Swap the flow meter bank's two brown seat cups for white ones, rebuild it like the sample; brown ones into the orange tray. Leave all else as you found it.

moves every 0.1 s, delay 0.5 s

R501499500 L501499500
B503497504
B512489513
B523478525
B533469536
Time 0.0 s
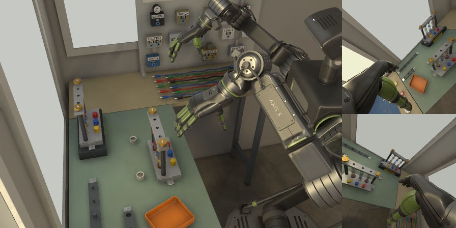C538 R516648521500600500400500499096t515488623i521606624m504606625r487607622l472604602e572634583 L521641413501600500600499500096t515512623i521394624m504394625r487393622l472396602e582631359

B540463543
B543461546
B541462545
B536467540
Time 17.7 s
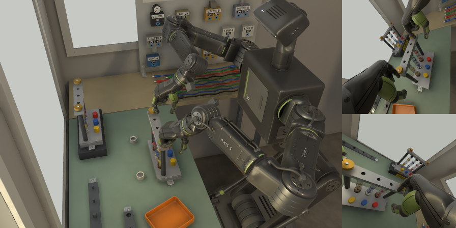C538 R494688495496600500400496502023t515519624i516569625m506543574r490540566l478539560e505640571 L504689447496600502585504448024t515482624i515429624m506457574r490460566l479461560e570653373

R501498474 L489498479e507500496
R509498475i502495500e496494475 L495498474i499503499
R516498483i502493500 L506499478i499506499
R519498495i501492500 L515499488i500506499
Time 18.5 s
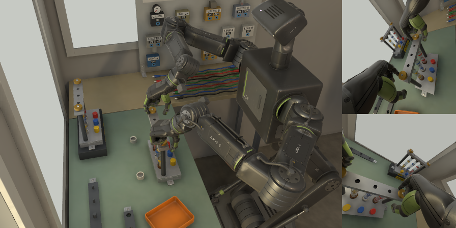C538 R488688490496600500400496502027t515519624i515578625m506543574r490540566l478539560e503640567 L496690445497600502585504448027t515482624i515423625m506456574r490460566l479461560e566653375

R486500520i498507501 L496500524i501494501
R482501507i498508501 L487500514
R485500490 L483500498i500499500
R492499478i500500499 L483499486i499501500
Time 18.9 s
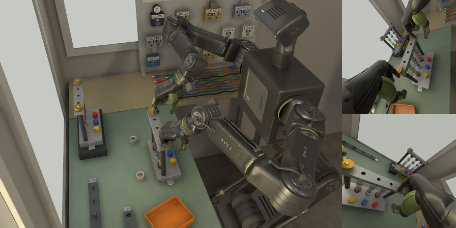C538 R494688495496600500400496502023t515519624i517570625m506543574r490540566l478539560e505639571 L504689446496600502585504448023t515482624i515430624m506457574r490460566l479461560e570653373

R501498474i500499500 L489498479
R509498475i501495500 L496498475
R515498483i502492500 L506498478i500506499e516499492
R518498495i501492499 L514498488
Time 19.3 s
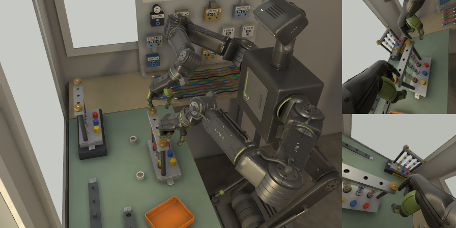C538 R487688500497600500400497502026t515519624i515577626m506543574r490540566l478539560e505641575 L499690453497600502585503447026t515482624i516424625m506456574r490460566l479461560e564652376

R516498511i500497500 L518498503i500502500
R511499522i500501500 L518499514i500500501
R502500527 L514500524i501499501
R493500528 L508500529i501496501
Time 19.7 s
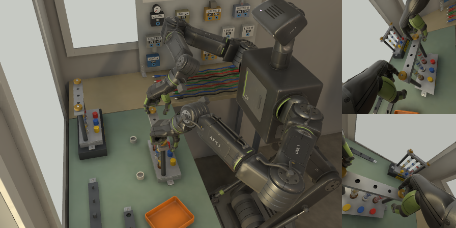C538 R488688490496600500400496502027t515519624i514579626m506543574r490540566l478539560e503640567 L496690445497600502585503448027t515482624i515423625m506456574r490460566l479461560e566654375

R485500520i498506501 L497500525i501493501
R482501507i498508501 L487500514i500496500
R485500490 L483500498i500500499
R492499478i500500499 L483499486
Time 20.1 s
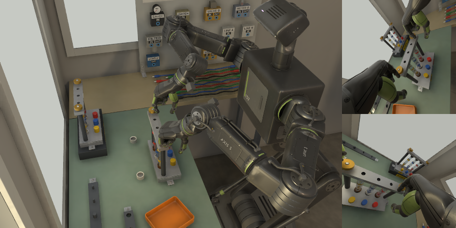C538 R494688494496600500400496502024t515519624i516571625m506543574r490540566l478539560e504639568 L503689445496600502586504448024t515482624i514429625m506457574r490460566l479461560e571653372

R501498474i500498500 L489498478i499501500
R509498475i501495500 L495498474
R515498483i502492500 L505499478i499506500
R519498495i502492499 L514499488i500505500
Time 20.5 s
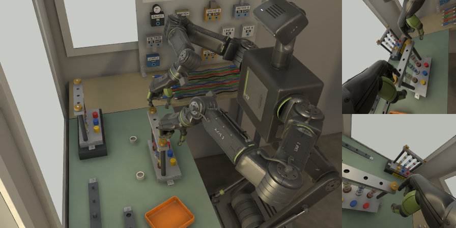C538 R487688500497600500400497502026t515519624i514577626m506543574r490540566l478539560e505641575 L499690453497600502585503447026t515481624i516424625m506456574r490460566l479461560e564652376

R516498511i500498500 L519498503i500501500
R510499522i500501500 L519498515e503496499
R501500528 L514499524e494492504
R494500528i499504500 L507500529i501496500
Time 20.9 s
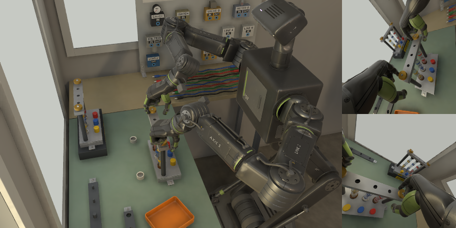C538 R489688490496600501400496502026t515519624i515576625m506543574r490540566l478539560e503640565 L496690444497600502585504448026t515482624i515424625m506456574r490460566l479461560e568654374

R486500520i498507501 L496500525
R482501507i498508501 L487500514i500495500
R485500490 L483500498i500499500
R491499480i500499500 L484499488i500501500
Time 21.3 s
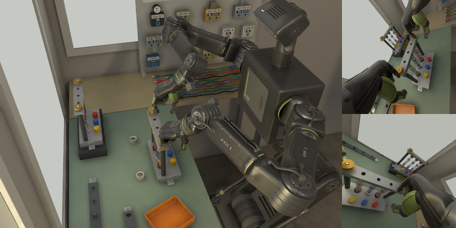C538 R494688495496600500400496501023t515519624i517569625m506543574r490540566l478539560e504640571 L504689446496600502585504448023t515482624i514430625m506457574r490460566l479461560e570652373

R497498484 L491498489
hold
Ri501495500 Li499504500
Ri502494499 L502499499i499505500
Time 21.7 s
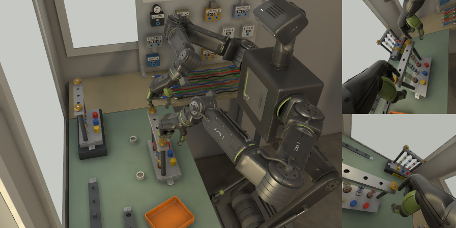C538 R487688500497600500400497502026t515519624i515577625m506543574r490540566l478539560e505641575 L499690453497600502585503447026t515482624i515423625m506456574r490460566l479461560e564652376

R503498497i502493499 L501499497i500506500
R506498488i502492499 L500499488i500507500
R511498480i501491499 L500499479
R516498484i501490499 L506500478i500508499
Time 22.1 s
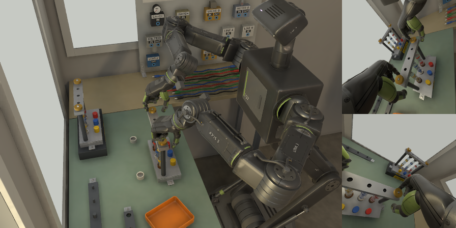C538 R486688496496600501400496503028t515519624i514580626m506543574r490540566l478539560e504641571 L496689451497600502585504447028t515482624i515421625m506456574r490460566l479461560e564652376

R519498495i501490499 L514499487i500508499
R516498510i500499500e502497507 L519498502i500502499
R511499522i499504501e505496517 L519498515i500498500
R502500528i499505501e506501526 L513499523i500496500
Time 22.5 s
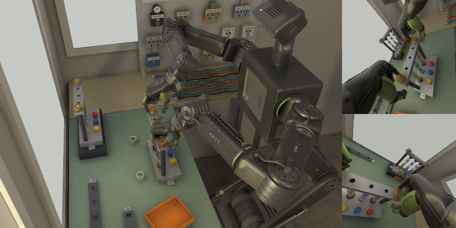C538 R487688492496600500400496503027t515519624i515579625m506543574r490540566l478539560e503640567 L495689447497600502585504447027t515482624i514422626m506456574r490460566l479461560e566653375

R494500526 L506500527i501494501
R486501518i498507501 L496500523i500492501
R482501506i498508501 L487500514
R485500490i499504500 L483500499i500499500e493496504
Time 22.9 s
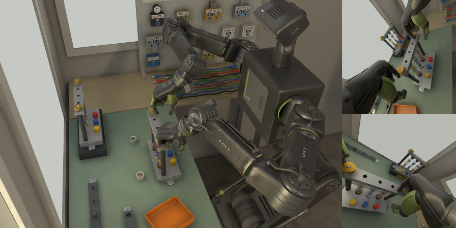C538 R494688493496600500400496502023t515519624i516571625m506543574r490540566l478539560e504639569 L502689445497600502585504448023t515482624i515430624m506457574r490460566l479461560e571653372

R491498479i500499500 L483499486i500501500e500498500
R501498474 L489498478i500502500e506504496
R509498475i502495500 L496499475e512504493
R516499484i502493499 L506499479i500506500e515503492
